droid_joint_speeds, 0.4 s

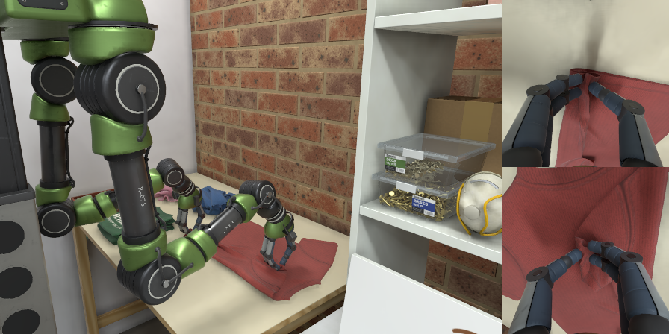R joints -8 -2 112 -13 -72 -162, 508 -183 30, 0 0 -100, -98 18 0, 9, tips 0 -14 145, 12 12 146, -12 12 146. L joints -12 -14 124 -13 -72 -160, 428 169 29, 0 -1 -100, 99 13 0, 9, tips 0 14 144, 12 -13 146, -12 -12 146. Torso joints 603. Base. Camera -162 -878 587, 61 75 -27, 77 -63 0

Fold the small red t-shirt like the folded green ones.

[0.00, 0.01, 0.00, 0.00, -0.01, 0.00, 0.83, 0.000, 0.003, -0.001, 0.000, -0.001, 0.000, 0.000, -0.002, -0.001, 0.00, 0.00, 0.00, 0.00, -0.01, 0.00, 0.83, 0.000, -0.003, 0.002, 0.000, 0.003, 0.001, 0.000, 0.001, 0.002, 0.000, 0.000, 0.000, 0.000]
